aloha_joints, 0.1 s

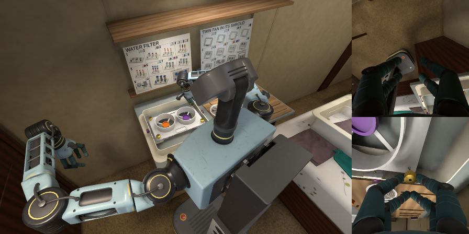R joints 91 42 -99 87 -102 97 -132, 525 -276 90, -1 -34 -94, 100 -5 0, 18, tips 19 -17 131, 19 17 131, -19 6 127, -19 -7 127. L joints 118 74 -115 83 -73 97 -21, 453 445 177, -9 -15 -98, 87 -50 0, 33, tips 18 25 131, 19 -25 131, -19 -25 131, -19 25 131. Torso joints 650. Base. Camera -133 283 828, 59 -37 -72, -58 -81 -6
[2.066, 1.287, -2.008, 1.452, -1.278, 1.691, -0.373, 0.30, 0.018, 0.025, 0.131, 0.019, -0.025, 0.131, -0.019, -0.025, 0.131, -0.019, 0.025, 0.131, 1.596, 0.726, -1.725, 1.524, -1.778, 1.691, -2.300, 0.16, 0.019, -0.017, 0.131, 0.019, 0.017, 0.131, -0.019, 0.006, 0.127, -0.019, -0.007, 0.127, 0.650, 0.000, 0.000, 0.000]

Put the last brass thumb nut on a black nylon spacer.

[2.066, 1.287, -2.008, 1.453, -1.278, 1.691, -0.372, 0.29, 0.018, 0.025, 0.131, 0.019, -0.025, 0.131, -0.019, -0.025, 0.131, -0.019, 0.025, 0.131, 1.585, 0.726, -1.730, 1.525, -1.785, 1.680, -2.293, 0.03, 0.019, -0.006, 0.127, 0.019, -0.001, 0.124, -0.019, 0.002, 0.125, -0.019, -0.002, 0.125, 0.650, 0.000, 0.000, 0.000]
